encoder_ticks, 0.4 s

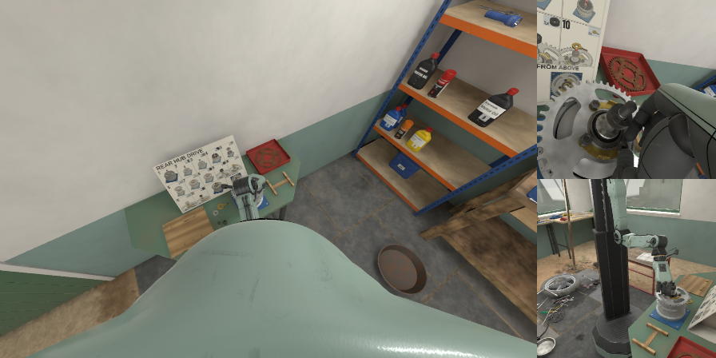R joints -11 0 105 -17 -77 32, 551 47 141, -8 3 -100, 92 -37 -8, 5, tips 22 39 128, 24 73 131, 8 53 89, -13 48 80. Torso joints 827. Base. Head -3 58. Camera 99 -4 992, 53 -3 -85, -5 -100 0
1927,2043,3237,1850,1175,2416,5,22,39,128,24,73,131,8,53,89,-13,48,80,827,0,0,2048,2012,2709

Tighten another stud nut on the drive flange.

1925,2044,3235,1846,1174,2426,0,22,44,128,24,68,131,7,53,90,-13,49,79,827,0,0,2048,2013,2708
